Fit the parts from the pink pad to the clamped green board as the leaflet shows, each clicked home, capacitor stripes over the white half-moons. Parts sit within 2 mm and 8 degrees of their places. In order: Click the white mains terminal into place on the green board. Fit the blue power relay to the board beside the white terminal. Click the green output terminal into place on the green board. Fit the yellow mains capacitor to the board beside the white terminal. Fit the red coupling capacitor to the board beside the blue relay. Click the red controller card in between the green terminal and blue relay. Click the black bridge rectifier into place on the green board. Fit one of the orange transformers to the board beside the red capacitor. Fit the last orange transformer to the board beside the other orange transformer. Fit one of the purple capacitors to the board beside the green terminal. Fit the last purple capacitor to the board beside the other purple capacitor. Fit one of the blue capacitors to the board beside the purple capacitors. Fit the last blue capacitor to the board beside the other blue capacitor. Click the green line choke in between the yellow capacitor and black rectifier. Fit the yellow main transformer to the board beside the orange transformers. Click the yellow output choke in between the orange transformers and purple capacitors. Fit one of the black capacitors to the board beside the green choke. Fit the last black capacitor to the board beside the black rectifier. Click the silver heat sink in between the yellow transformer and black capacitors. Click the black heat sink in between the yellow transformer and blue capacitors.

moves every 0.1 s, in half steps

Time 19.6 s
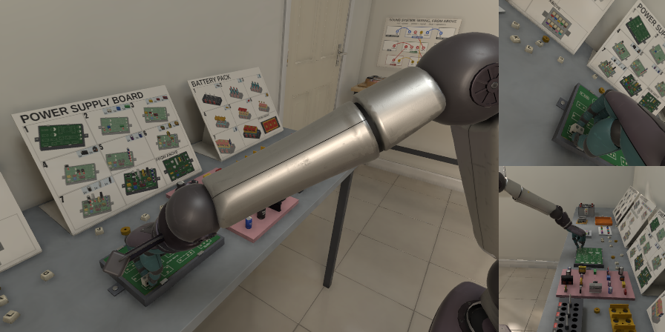C527 R456604351494600506424491564001t515535624i516557625m507545563r490543556l478541551e560512336

R502504502
R502502500
hold
hold
R504502500t502515495i503484494
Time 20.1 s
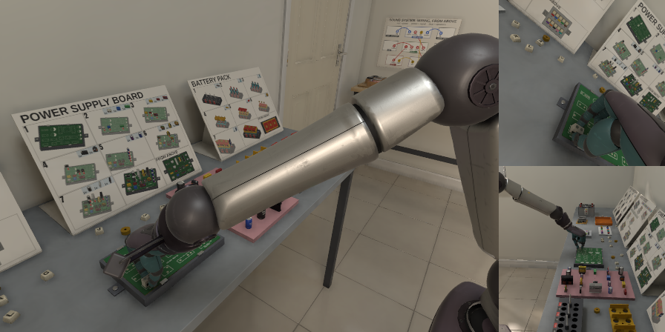C527 R456605351494600506424491564001t515535624i516557625m507545563r490543556l478541551e559512336

R504506500t503523491i504476489m500500501
R504508500500502500500t504526489i505474487
R504512500t503527488i504472486
R504516500t504527489m500500499
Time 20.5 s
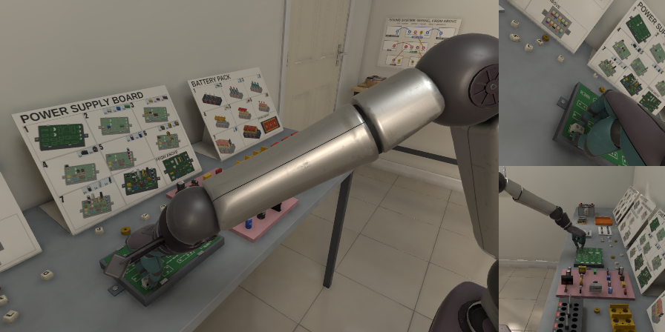C527 R456605351493600506424491564000t515536624i516557625m507545563r490543556l478541551e559512335

R506518500
hold
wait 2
R504520502t504527488i505472486
R504522502
